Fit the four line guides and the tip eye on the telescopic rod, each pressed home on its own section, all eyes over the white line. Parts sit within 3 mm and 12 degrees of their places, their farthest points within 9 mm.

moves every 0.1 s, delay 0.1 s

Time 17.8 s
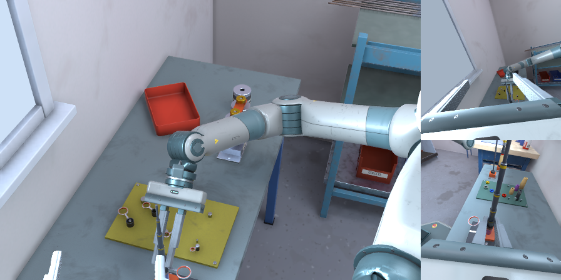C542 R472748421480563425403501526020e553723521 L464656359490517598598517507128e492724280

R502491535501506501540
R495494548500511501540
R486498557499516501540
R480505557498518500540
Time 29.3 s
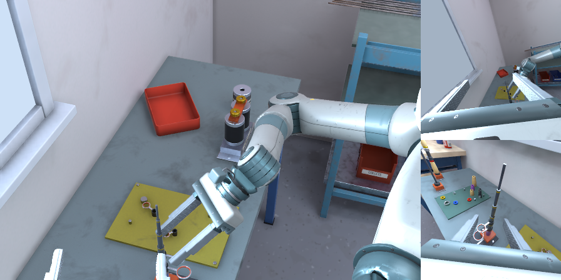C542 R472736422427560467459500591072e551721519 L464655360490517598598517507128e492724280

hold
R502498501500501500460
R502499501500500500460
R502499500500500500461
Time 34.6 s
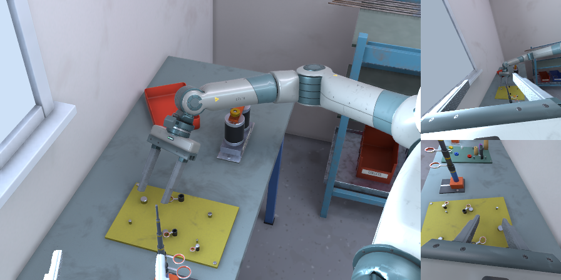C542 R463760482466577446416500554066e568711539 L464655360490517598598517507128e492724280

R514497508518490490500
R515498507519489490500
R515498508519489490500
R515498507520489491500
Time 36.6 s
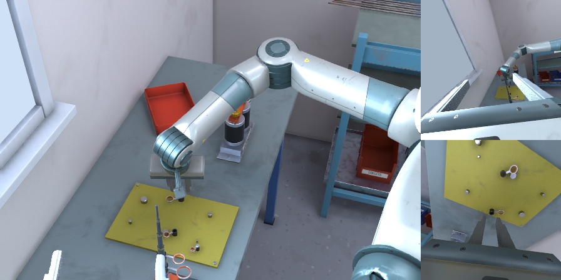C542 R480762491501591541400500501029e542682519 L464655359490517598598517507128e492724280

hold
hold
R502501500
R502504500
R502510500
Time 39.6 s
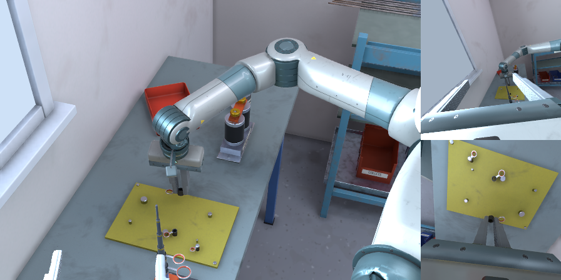C542 R480762488503599510403500523016e550687528 L464655359490517598598517507128e492724280

R502500494481513506500
R502500494481514506500
R502499494481514507500
R502500495482514508500
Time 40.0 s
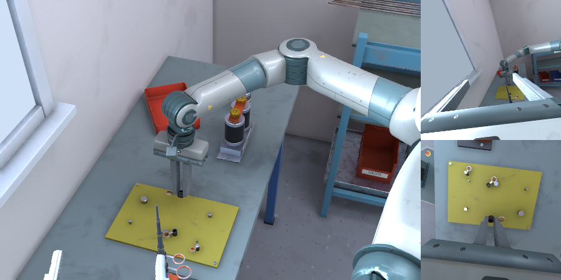C542 R481762486495599488408500538016e558692535 L464655359490517598598517507128e492724281

R502500495483513509500
R502500495483513509500
R501500494483513510500
R501500494483513511500
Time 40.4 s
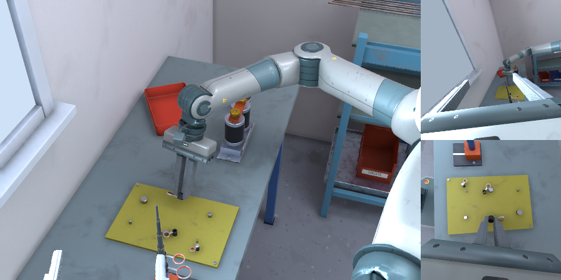C542 R481763484481594470415500553016e570699542 L464655359490517598598517507128e492724281

R501500494484513512500
R502499494484513512500
R502499494484513512500
R502500494485513513500
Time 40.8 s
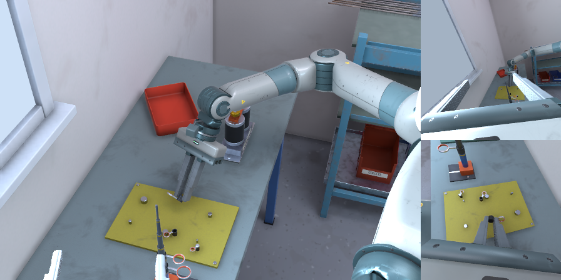C542 R481763482463583458425500566016e583708547 L464655359490517598598517507128e492724281

R501500494486514514500
R501500494486514515500
R501499494487514515500
R501500494488513515500
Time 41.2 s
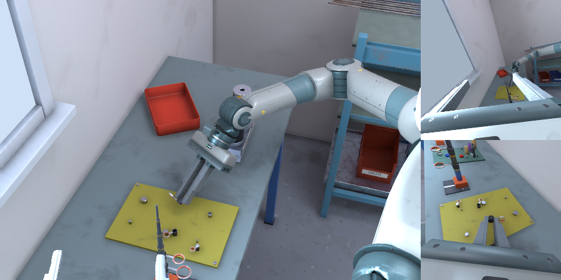C542 R481763480443567453437500578016e596718549 L464655359490517598598517507128e492724281

R501500494489513516500
R501501493489512516500
R502501494490511515500
R502504496492509512500
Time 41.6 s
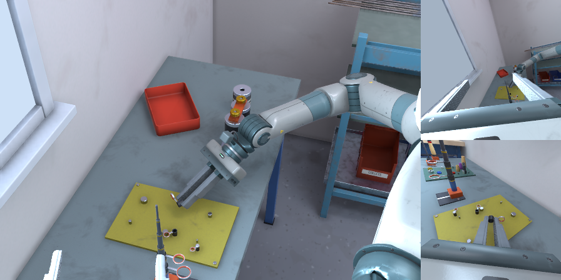C542 R481764478425549456449500586016e607730547 L464655359490517598598517507128e492724281

R501507497495507509500
R501511498e510521490
R501512499499502503500e504512494
R501512501
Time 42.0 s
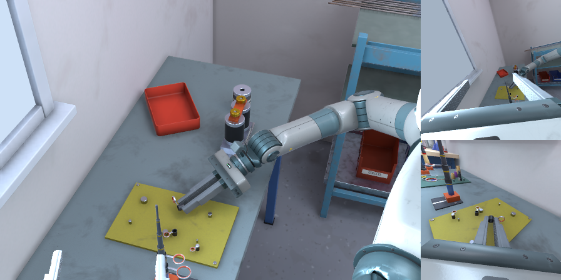C542 R481767477419541458454500589016e612739543 L464655359490517598598517507128e492724281

R501509500
R501506501
hold
R501501500500500500510
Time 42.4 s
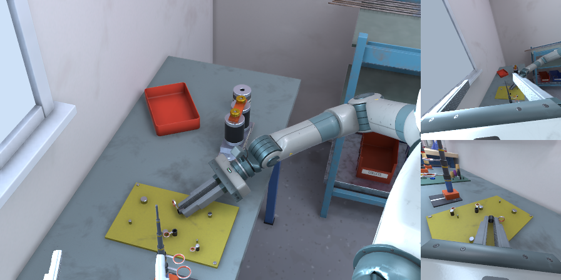C542 R481770477419541459455500589016e612740542 L464655359490517598598517507128e492724280

hold
R501499500
hold
hold
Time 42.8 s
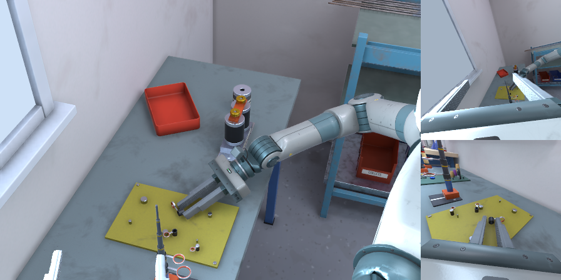C542 R481770477419541458455500589026e612740542 L464655359490517598598517507128e492724280

R503498501
R506496503
R510492505
R513487506
R513482506
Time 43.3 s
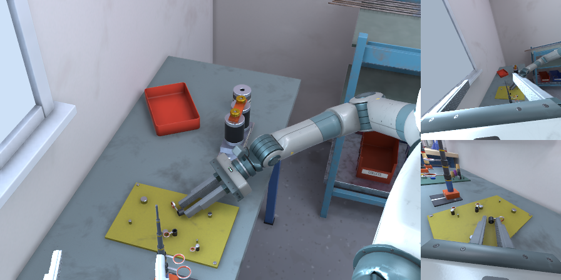C542 R483769478419541459455500589026e614738544 L464655359490517598598517507128e492724280

R511478505
R507480503
R505484501
R503491501
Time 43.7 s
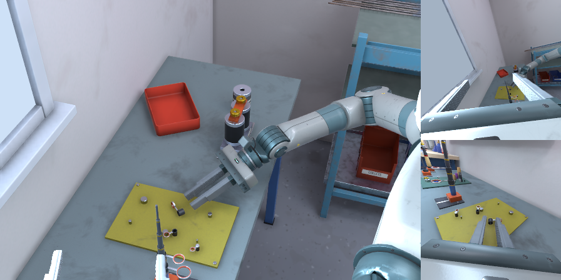C542 R486762479419541459455500589026e617735546 L464655359490517598598517507128e492724280

hold
hold
hold
R500499500501500498540
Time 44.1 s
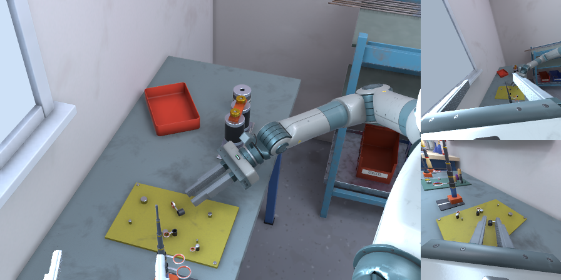C542 R486760480419541459455500589026e617734546 L464655359490517598598517507128e492724280

R500499500503500495500
R498498500505499491500e480484505
R498498500507499487500
R497498500509499483500
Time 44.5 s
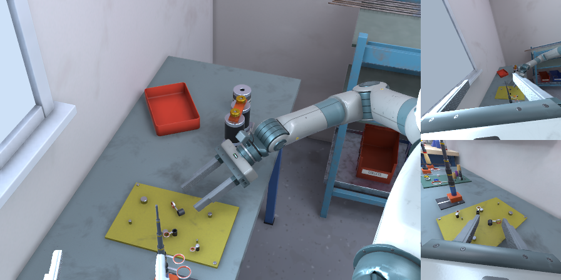C542 R485760480423550460454500589066e612730548 L464655360490517598598517507128e492724281

R497499500510499480500
R496499500511499479500
R496498500512499479500
R496498500512499479500e447467495
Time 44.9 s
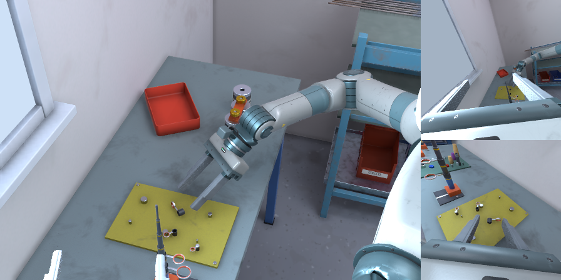C542 R484760480436569466453500588066e601724548 L464655360490517598598517507128e492724281

R497498500512498479500
R497499501512499479500
R497500500512499479500
R496500500512499479500
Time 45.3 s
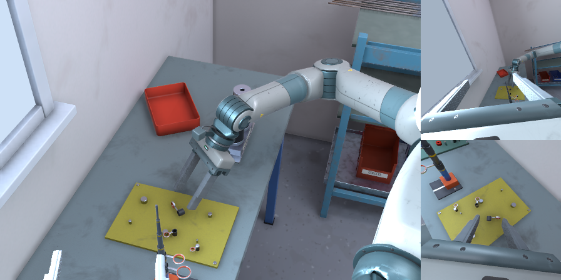C542 R482760480459588478452500588066e578710545 L464655359490517598598517507128e492724281

R496500500512499479500
R496500500512499480500
R497500500512499480500
R497500500512498480500
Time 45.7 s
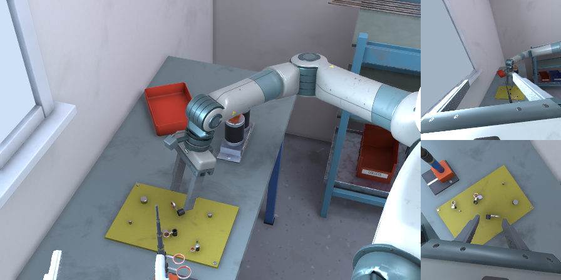C542 R480761480482598490450500587066e561702536 L464655359490517598598517507128e492724281

R496500501512498480500
R496501501512499480500
R496500500513499480500
R498501500513499480500e459483453
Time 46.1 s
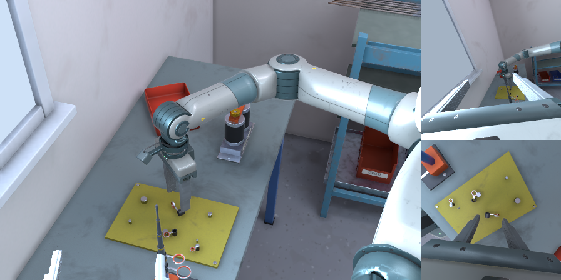C542 R478761480507600504449500586066e546696523 L464655359490517598598517507128e492724280

R498501500513498480500e461478450
R499501501512499482500e464478450
R498501501511499484500e468481450
R499500501509499488500
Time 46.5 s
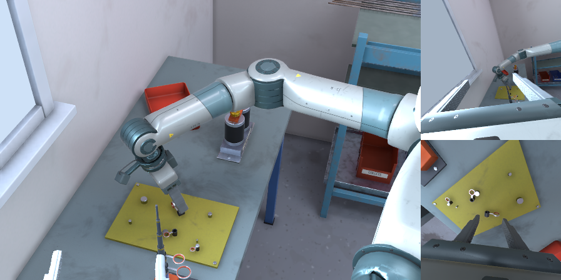C542 R478762480528595517448500585066e536690510 L464655359490517598598517507128e492724281

R500500500506499492500e482492468
hold
hold
R502499501500500500500
